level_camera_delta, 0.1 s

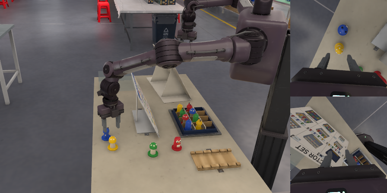R 269 528 1681, 0 100 0, 88 0 -47, 43. L -138 719 1077, 0 100 0, 84 0 55, 56. Base. Camera 840, 1 46 89, 100 -3 0

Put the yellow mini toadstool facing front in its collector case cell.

R500500500 L501506500 B500500500
